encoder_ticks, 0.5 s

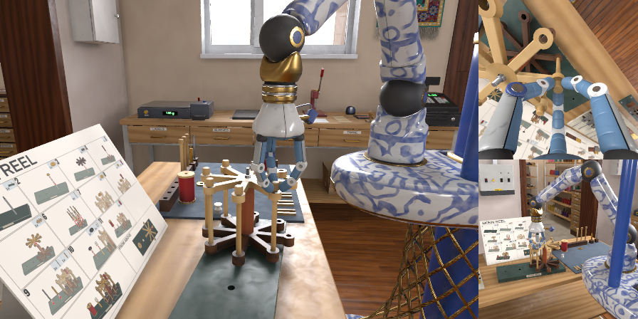R joints -52 27 -10 100 5 53 -64, 395 324 192, 1 0 -100, -24 97 0, 13, tips 0 -15 146, 12 7 146, -13 7 147. Torso joints 584. Base. Camera 419 904 405, 7 -96 -28, -100 -7 0
1462,2354,1939,3189,2109,2649,1318,13,0,-15,146,12,7,146,-13,7,147,584,0,0,2048

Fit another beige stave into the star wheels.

1473,2332,1935,3178,2105,2682,1314,34,0,-25,146,21,13,146,-22,13,147,584,0,0,2048
